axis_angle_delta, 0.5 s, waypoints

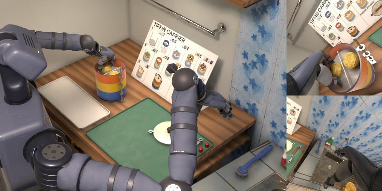R 569 -228 392, 0 0 -100, 100 0 0, 96, tips 15 -12 123, 21 106 124, 4 106 125, -13 107 122, -28 104 102. L 539 523 130, -2 17 -99, -97 -26 -3, 29, tips 15 -16 124, 15 -76 125, 6 -45 63, -10 -42 56, -22 -42 51. Base. Camera -93 -1064 1332, 36 69 -63, 88 -47 -1

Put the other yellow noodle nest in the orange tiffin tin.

right position: 0.0 0.0 0.0
left position: 0.0 0.0 0.0; gripper: 3.8; thumb: 0.0 0.5 0.0; index: 0.0 -0.6 0.0; middle: 0.0 0.0 0.1; ring: 0.0 0.1 0.1; little: 0.0 0.0 0.0
